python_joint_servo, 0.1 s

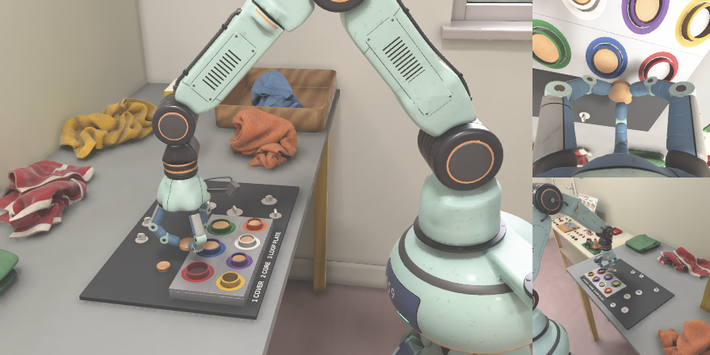R joints 10 24 105 1 43 -60, 460 -82 58, 0 -1 -100, 65 76 0, 29, tips 0 -24 133, 19 11 132, -19 11 133. Torso joints 279. Base. Camera 484 840 633, -17 -88 -44, -98 20 -3
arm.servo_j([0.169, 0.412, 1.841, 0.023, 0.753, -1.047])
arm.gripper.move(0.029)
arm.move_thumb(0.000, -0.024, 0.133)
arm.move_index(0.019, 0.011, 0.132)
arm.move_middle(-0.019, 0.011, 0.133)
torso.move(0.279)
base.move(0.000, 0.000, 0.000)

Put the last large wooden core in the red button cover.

arm.servo_j([0.093, 0.390, 1.881, 0.022, 0.737, -0.936])
arm.gripper.move(0.015)
arm.move_thumb(0.000, -0.020, 0.130)
arm.move_index(0.015, 0.008, 0.129)
arm.move_middle(-0.014, 0.007, 0.130)
